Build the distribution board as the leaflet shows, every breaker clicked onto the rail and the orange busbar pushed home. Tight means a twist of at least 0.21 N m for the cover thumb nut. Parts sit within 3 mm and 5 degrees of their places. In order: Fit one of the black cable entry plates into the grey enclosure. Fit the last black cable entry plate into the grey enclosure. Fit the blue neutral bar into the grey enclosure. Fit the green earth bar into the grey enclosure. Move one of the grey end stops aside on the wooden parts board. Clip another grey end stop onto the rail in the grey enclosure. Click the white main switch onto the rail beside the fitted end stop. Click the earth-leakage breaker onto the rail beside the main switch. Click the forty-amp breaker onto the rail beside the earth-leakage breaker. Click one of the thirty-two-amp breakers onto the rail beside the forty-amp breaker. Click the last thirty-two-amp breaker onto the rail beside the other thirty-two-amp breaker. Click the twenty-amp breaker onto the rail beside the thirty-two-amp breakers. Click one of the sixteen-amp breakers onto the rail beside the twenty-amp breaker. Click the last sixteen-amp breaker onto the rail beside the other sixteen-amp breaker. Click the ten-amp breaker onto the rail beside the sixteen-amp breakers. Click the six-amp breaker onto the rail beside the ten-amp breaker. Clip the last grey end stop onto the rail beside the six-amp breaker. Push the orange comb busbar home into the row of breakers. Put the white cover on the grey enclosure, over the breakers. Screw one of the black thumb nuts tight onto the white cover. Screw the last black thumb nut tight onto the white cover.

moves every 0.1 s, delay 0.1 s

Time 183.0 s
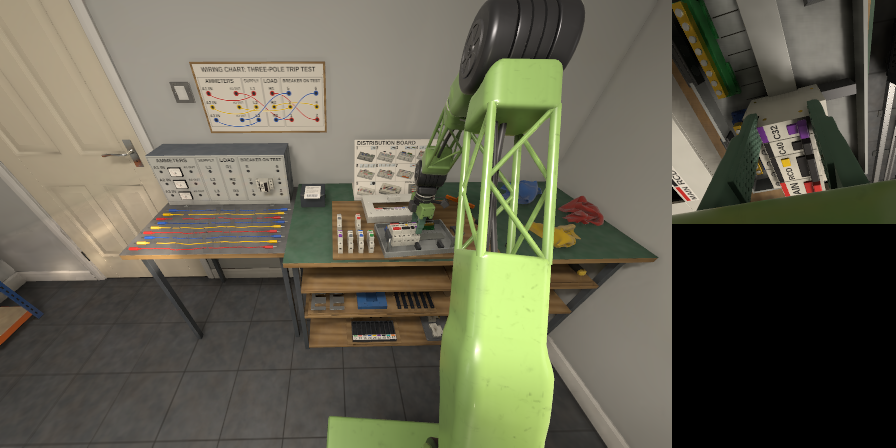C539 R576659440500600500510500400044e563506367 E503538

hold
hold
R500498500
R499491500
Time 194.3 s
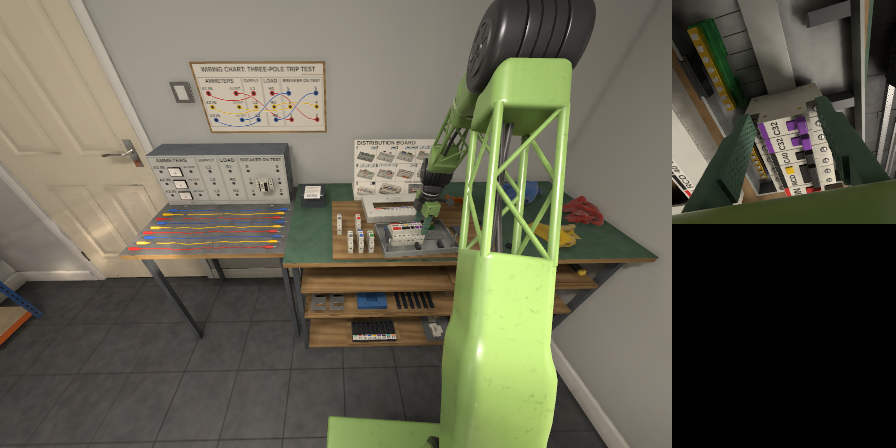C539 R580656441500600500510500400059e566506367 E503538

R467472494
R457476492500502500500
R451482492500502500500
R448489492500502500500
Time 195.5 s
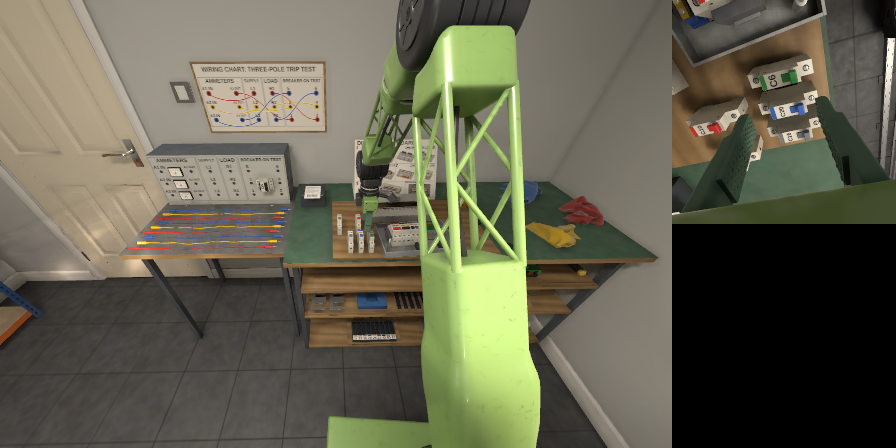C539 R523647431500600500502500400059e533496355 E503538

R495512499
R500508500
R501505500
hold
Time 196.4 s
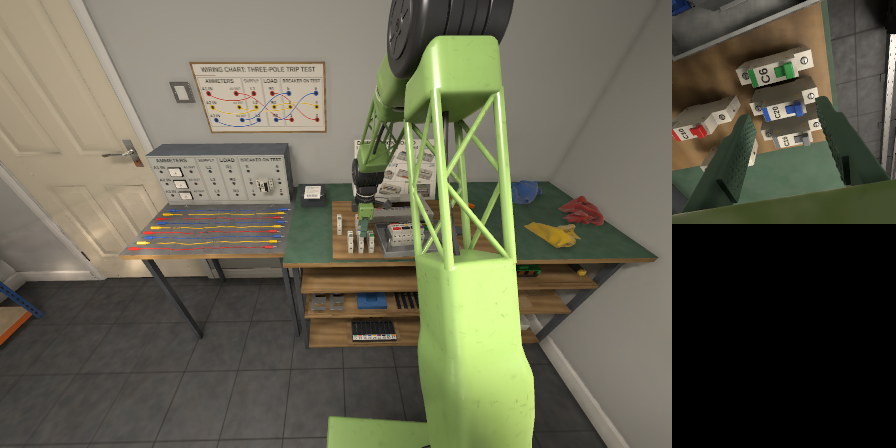C539 R521653431500600500502500400059e531499359 E503538

R500518500
R500514500
R500508500
hold
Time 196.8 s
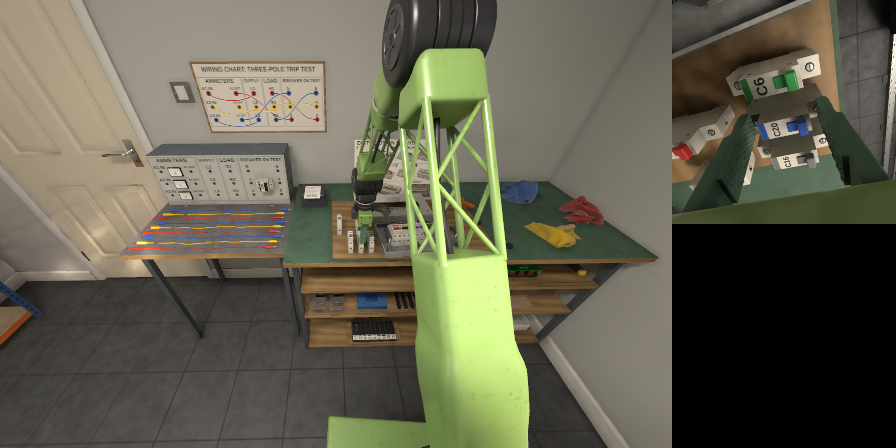C539 R521660431500600500502500400059e530503364 E503538

R500501500
hold
hold
R500500500500500500470
hold
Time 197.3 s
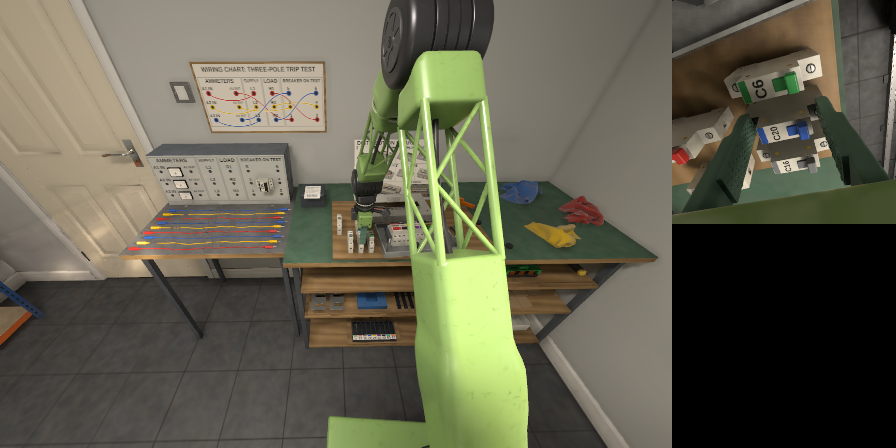C539 R521661431500600500502500400059e530503364 E503538

hold
hold
hold
hold
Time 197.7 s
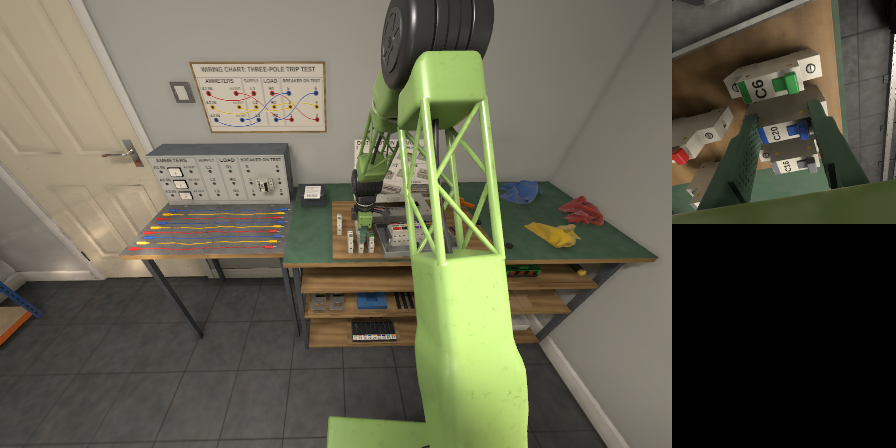C539 R521661431500600500502500400044e530503364 E503538

R500495500
R500486500
R500473500
R500461500
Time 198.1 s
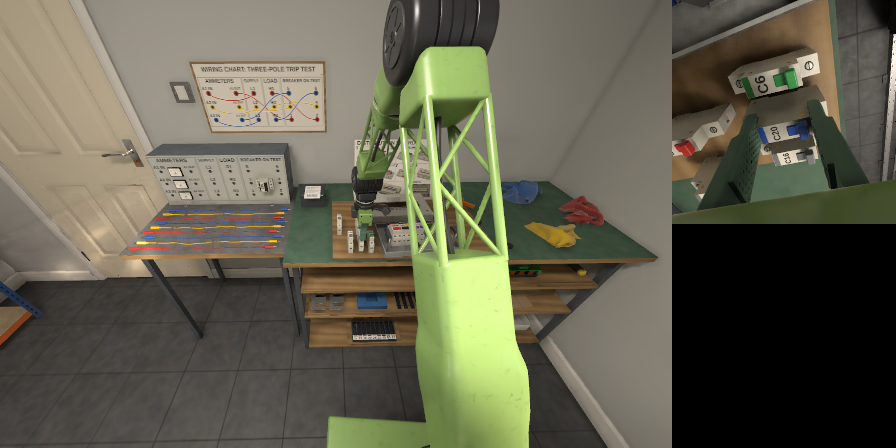C539 R521655431500600500502500400044e531500360 E503538

R505456501
R514457502
R526464504500499500500
R539471506500498500500
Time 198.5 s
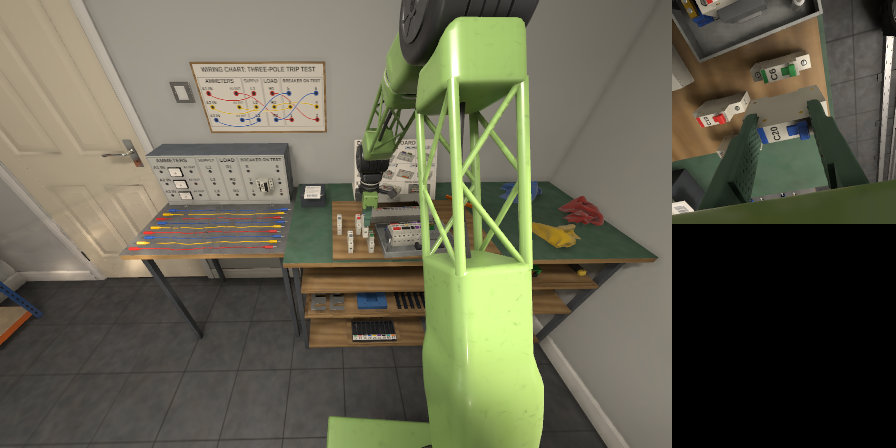C539 R525639431500600500502500400044e534494352 E503538

R548479508
R552485509500499500500
R553490509500498499500
R555494509500498499500
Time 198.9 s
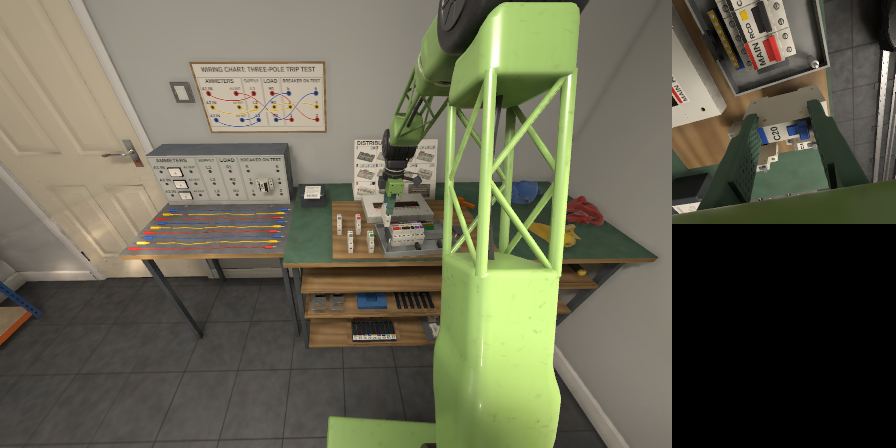C539 R546630435499600500504500400044e544491348 E503538

R555497509500498500500
R555501508500498500500
R554507508500498499500
R553512509
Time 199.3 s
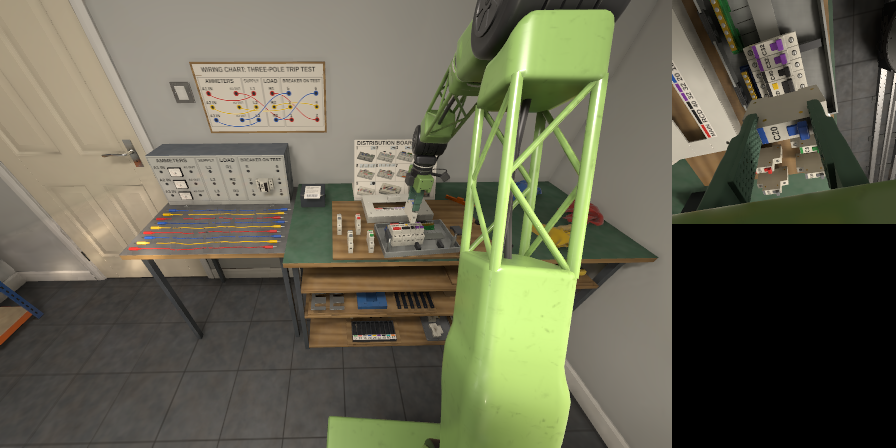C539 R570630438499600500507500400044e556492350 E503538

R548520508500499500500
R540530506500498500500
R527535504
R513534502
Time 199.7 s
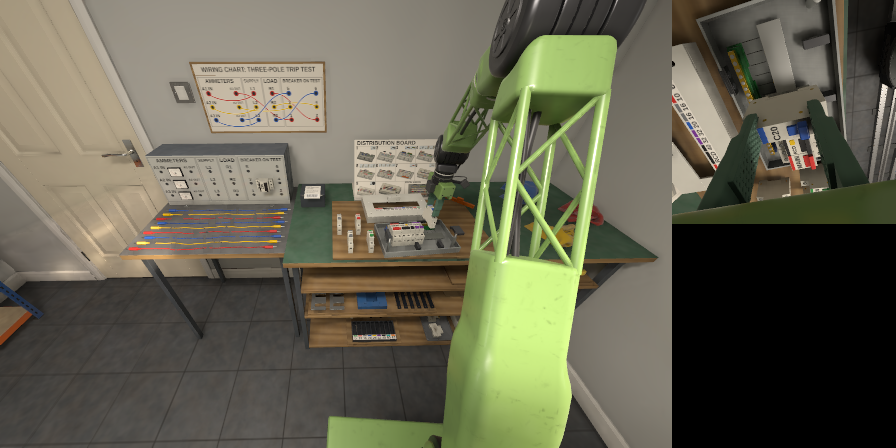C539 R589640441499600500510500400044e568499357 E503538

R504526501
R500518500
R499511500
R499506500
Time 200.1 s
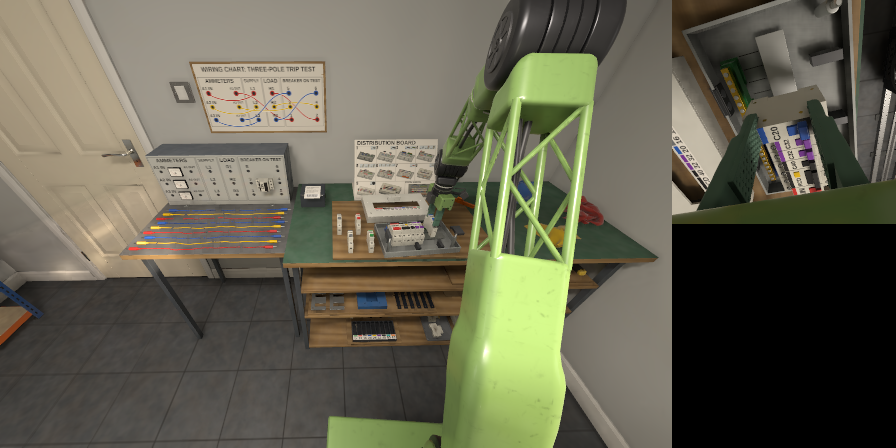C539 R591651442500600500510500400044e572504363 E503538

R500503500
hold
hold
hold
R495503499
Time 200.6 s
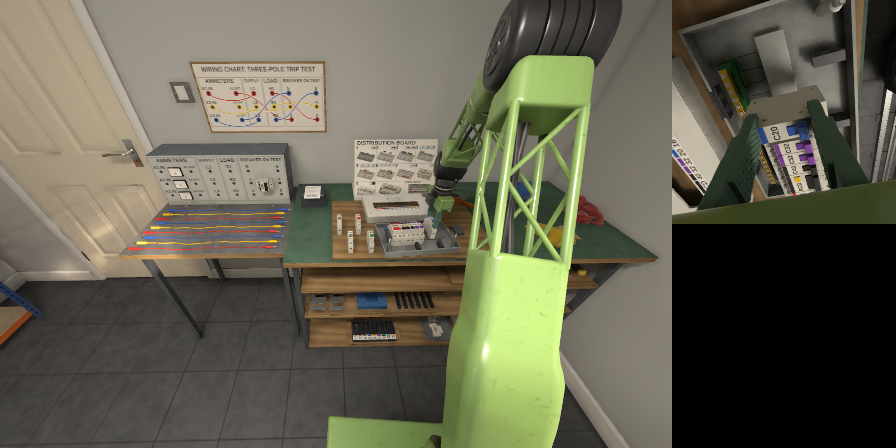C539 R591652442500600500510500400044e572505364 E503538

R491506499
R489508499
R490507499
R491507500
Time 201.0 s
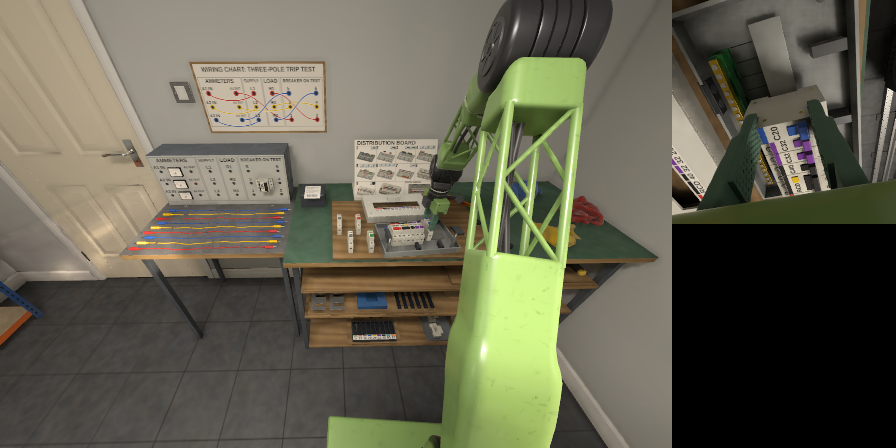C539 R587655441500600500510500400044e570506365 E503538

R494506500
R497506499
R498507499
R499507500
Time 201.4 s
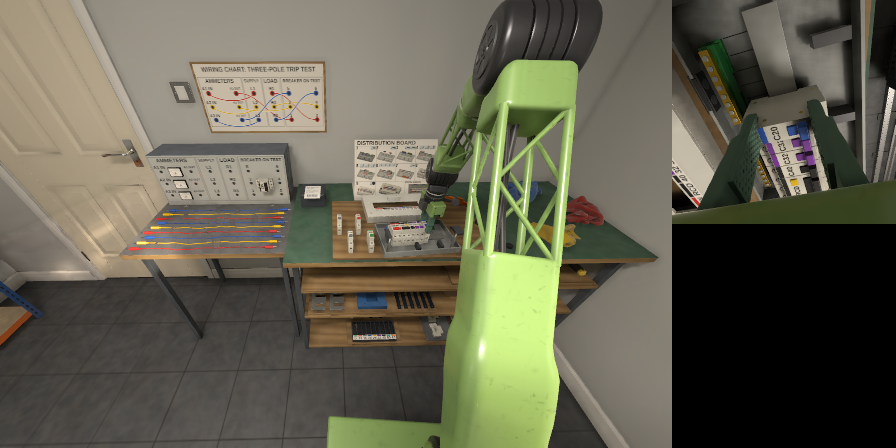C539 R585658441500600500510500400044e569507367 E503538

R500507500
R500507500
R500508500
R500509500
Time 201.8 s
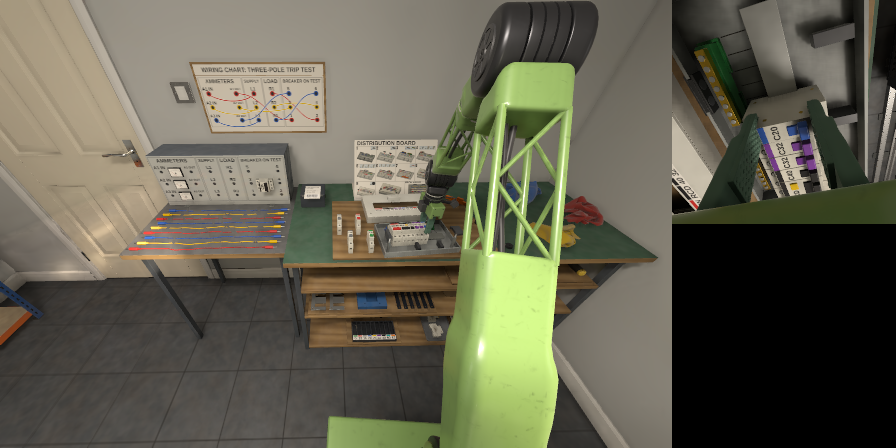C539 R585659441500600500510500400044e569508368 E503538

R500507500
R500505500
R500502500
R500499500
R500497500
hold
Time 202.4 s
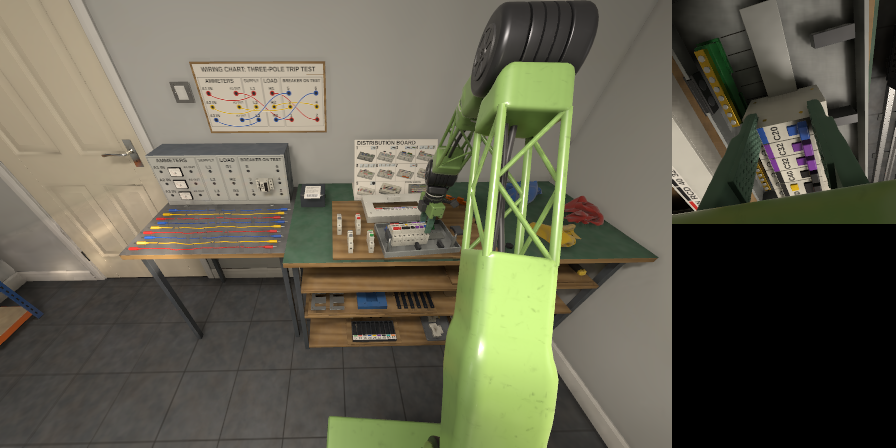C539 R585659441500600500510500400044e569507368 E503538

hold
R500499500
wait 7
R500500500500500500511
hold
hold
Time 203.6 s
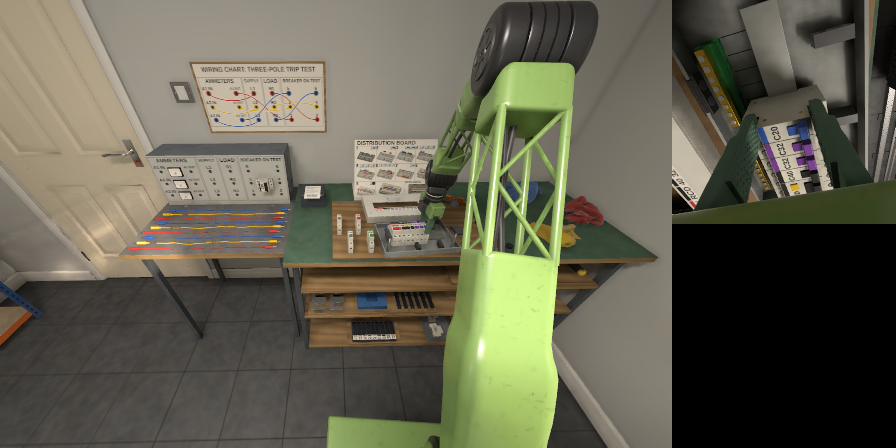C539 R585659441500600500510500400053e569508368 E503538

hold
R500498500
R500490500
R499482499
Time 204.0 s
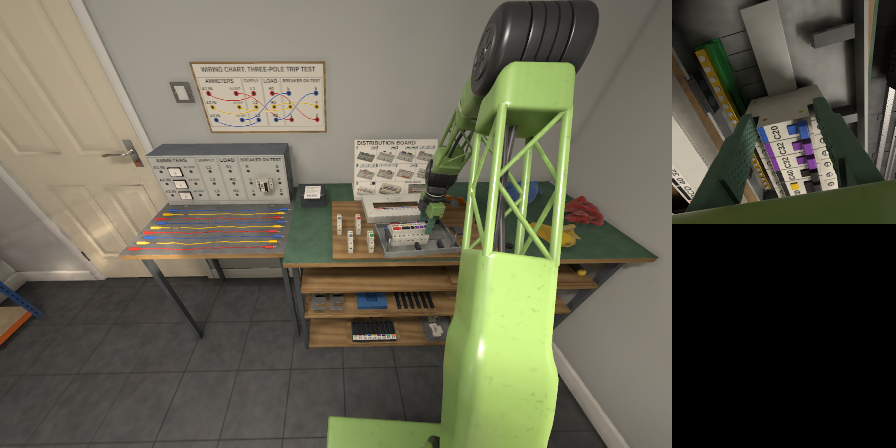C539 R585657441500600500510500400055e569507367 E503538

R495475499
R487472498
R472474496500501500500
R458479494500502500500
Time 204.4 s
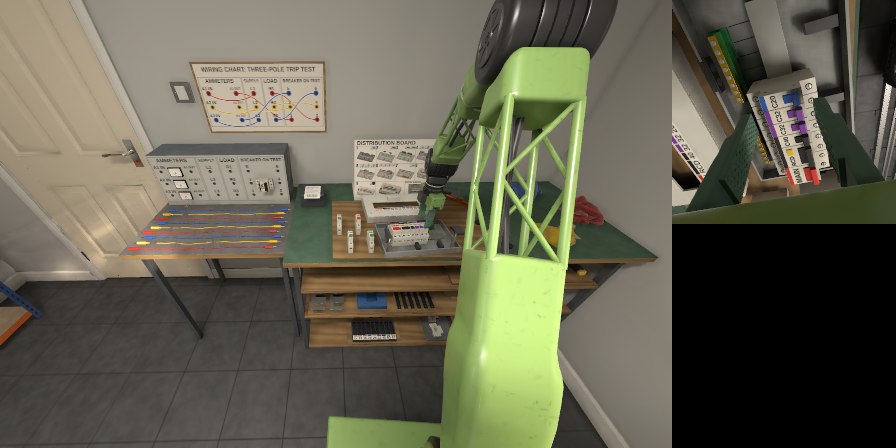C539 R578646440500600500509500400055e564501360 E503538

R450485493
R448489492500501500500
R447493492500502500500
R447495493
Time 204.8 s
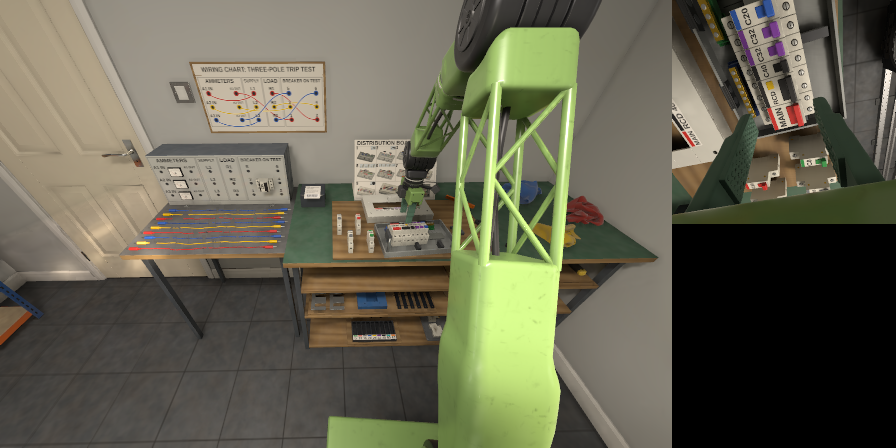C539 R559641438500600500507500400055e554497356 E503538

R447497493499502500500
R447499492
R447503492500502501500
R448505492
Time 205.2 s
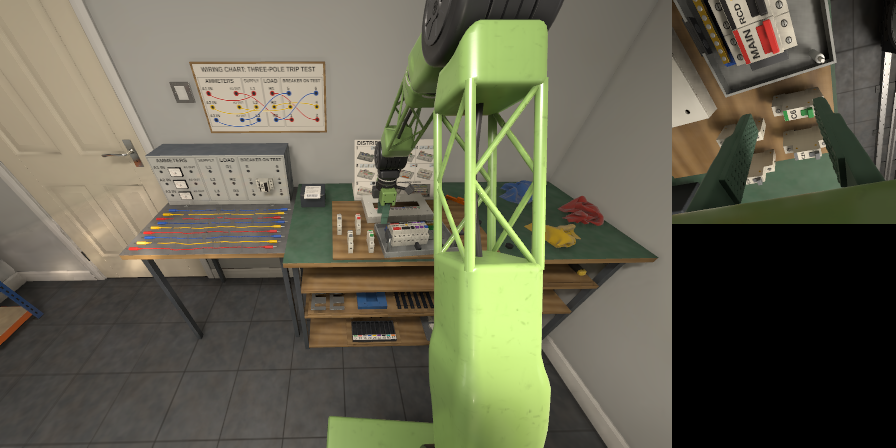C539 R533640434500600500504500400055e539495353 E503538

R449509493500501500500
R453513493500501500500
R465516495
R478517497500501501500
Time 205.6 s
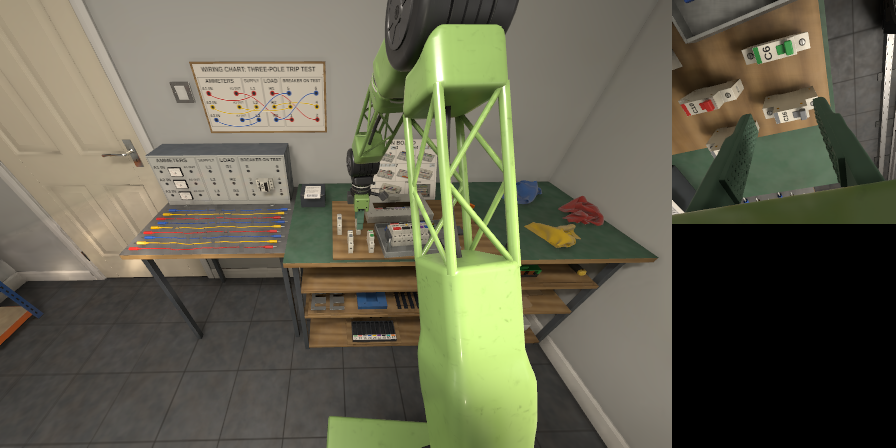C539 R515645431501600500502500400055e529496354 E503538

R489515499
R496511499
R500506500
R500504500
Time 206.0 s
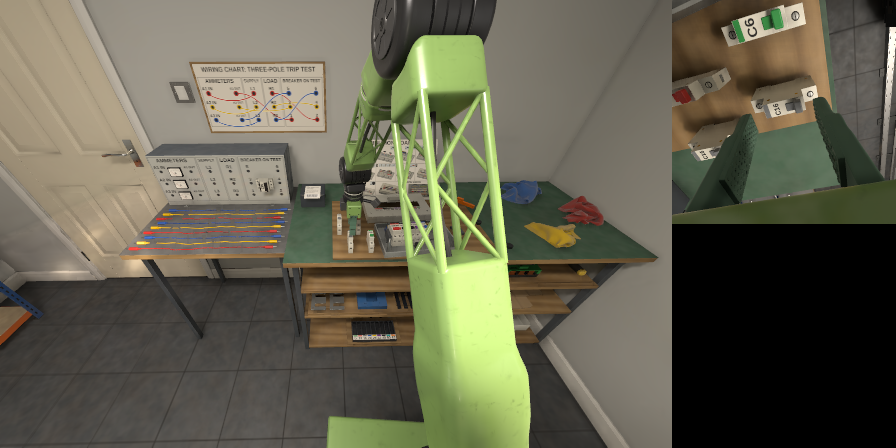C539 R511650431500600500502500400055e525499357 E503538

R500502500
hold
hold
R500501500500500500504
R500508500
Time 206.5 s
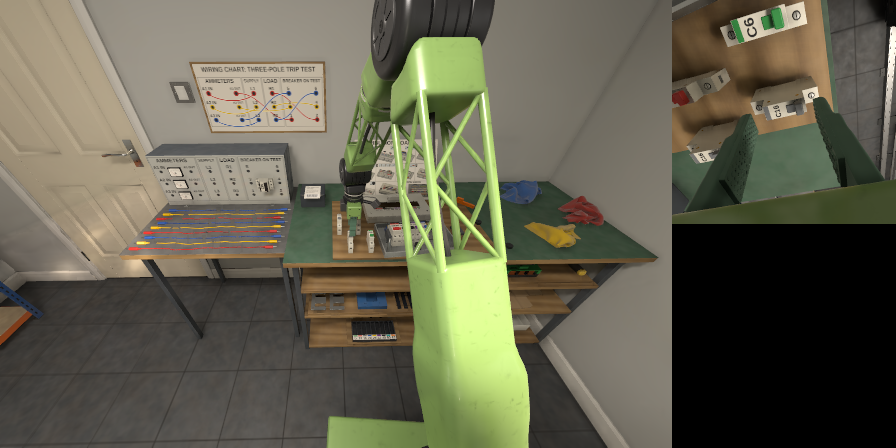C539 R511651431500600500502500400055e525499358 E503538

R500517500
R500520500
R500518500
R500513500
